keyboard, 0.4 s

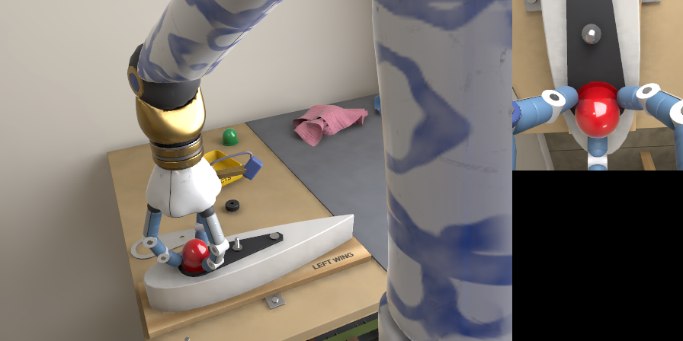R -104 385 424, -1 100 1, -21 1 -98, 37, tips 0 -27 146, 23 13 146, -22 13 146. Base. Camera 1306, -3 52 85, 100 5 0

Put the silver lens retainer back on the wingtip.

> a2 r46 w37 k1 q1 z4 thumb 0 2 1 index -1 -1 1 middle 2 -1 1
